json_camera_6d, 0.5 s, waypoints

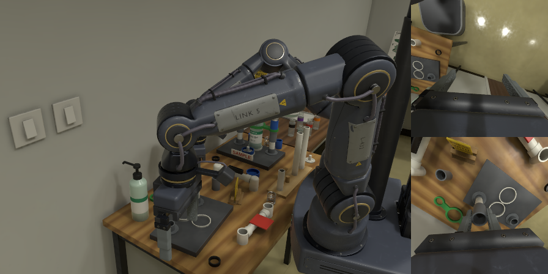R -32 122 1254, -1 90 43, 16 42 -89, 32. L -49 184 703, -1 90 43, -36 39 -84, 110. Base. Camera 791, 1 -90 -43
{"right": {"position": [-0.032, 0.122, 1.254], "rotation": [0.987, -0.057, 0.151, 0.161, 0.423, -0.891], "gripper": 0.032}, "left": {"position": [-0.049, 0.184, 0.703], "rotation": [0.931, 0.165, -0.324, -0.364, 0.394, -0.844], "gripper": 0.110}, "base": [0.000, 0.000, 0.000]}

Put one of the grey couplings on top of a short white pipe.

{"right": {"position": [-0.032, 0.124, 1.257], "rotation": [0.987, -0.057, 0.151, 0.161, 0.423, -0.891], "gripper": 0.020}, "left": {"position": [-0.049, 0.184, 0.703], "rotation": [0.931, 0.165, -0.324, -0.364, 0.393, -0.844], "gripper": 0.110}, "base": [0.000, 0.000, 0.000]}
